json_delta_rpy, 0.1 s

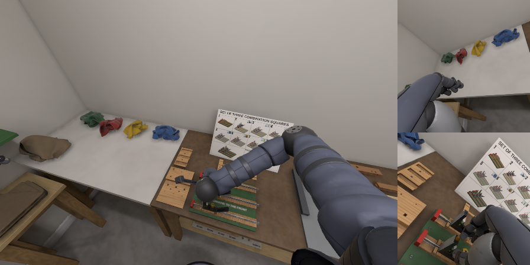R 439 -137 125, 6 -3 -100, 87 -49 7, 9, tips 15 30 125, 15 63 125, 6 44 74, -10 41 65, -21 39 60. L 371 371 479, 0 0 -100, -100 0 0, 96, tips 15 12 123, 21 -106 124, 4 -106 125, -13 -107 122, -28 -104 102. Base. Camera 131 -19 746, 72 -18 -68, -24 -97 0

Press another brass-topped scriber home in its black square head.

{"right": {"position": {"x": -0.6, "y": 0.4, "z": -2.9}, "grip": 0.10}}
